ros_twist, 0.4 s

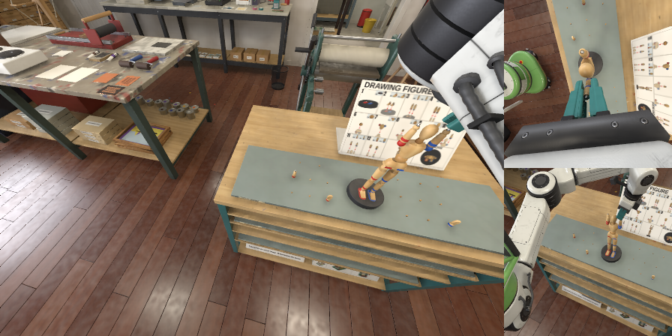R 824 -253 1187, 6 25 -97, 97 -26 -1, 12. Base. Camera 518 194 1421, 62 -1 -79, -1 -100 0

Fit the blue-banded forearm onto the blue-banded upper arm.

twist: {linear: {x: 0.000, y: 0.003, z: -0.022}, angular: {x: 0.00, y: 0.00, z: 0.00}}
gripper: {position: 0.000}
cmd_vel: {linear: {x: 0.000, y: 0.000}, angular: {z: 0.000}}
